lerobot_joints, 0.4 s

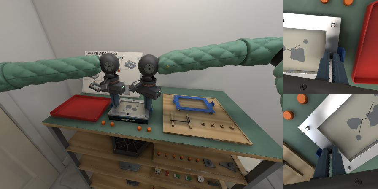R joints 117 42 -104 128 -72 82 -52, 566 -95 54, 0 -1 -100, 72 69 -1, 7. L joints 101 40 -88 121 102 -93 56, 616 71 54, 0 0 -100, 43 90 0, 7. Torso joints 455. Base. Camera 151 -12 378, 85 -11 -51, -13 -99 0
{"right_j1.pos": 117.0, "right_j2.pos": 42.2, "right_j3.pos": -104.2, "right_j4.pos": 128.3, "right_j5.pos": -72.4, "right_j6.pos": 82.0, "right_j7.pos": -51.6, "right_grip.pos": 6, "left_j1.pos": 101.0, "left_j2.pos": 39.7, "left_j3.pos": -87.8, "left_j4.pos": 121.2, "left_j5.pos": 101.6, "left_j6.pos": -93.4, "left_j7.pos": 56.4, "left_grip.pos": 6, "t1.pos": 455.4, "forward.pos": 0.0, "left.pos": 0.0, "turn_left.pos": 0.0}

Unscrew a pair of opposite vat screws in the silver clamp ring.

{"right_j1.pos": 112.9, "right_j2.pos": 42.9, "right_j3.pos": -99.8, "right_j4.pos": 128.3, "right_j5.pos": -73.7, "right_j6.pos": 84.8, "right_j7.pos": -100.8, "right_grip.pos": 0, "left_j1.pos": 103.8, "left_j2.pos": 39.7, "left_j3.pos": -91.2, "left_j4.pos": 121.2, "left_j5.pos": 102.8, "left_j6.pos": -91.0, "left_j7.pos": 105.8, "left_grip.pos": 0, "t1.pos": 455.8, "forward.pos": -0.1, "left.pos": 0.0, "turn_left.pos": 0.0}
